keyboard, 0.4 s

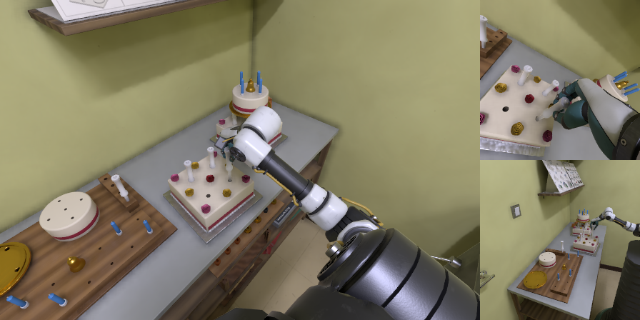R -33 504 538, -7 100 7, -55 -10 83, 6, tips 15 36 124, 24 61 126, 6 53 124, -10 43 56, -22 42 51. Base. Head -41 44. Camera 717, 0 70 72, 100 0 0

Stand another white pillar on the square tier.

> d1 f9 x6 thumb 2 0 0
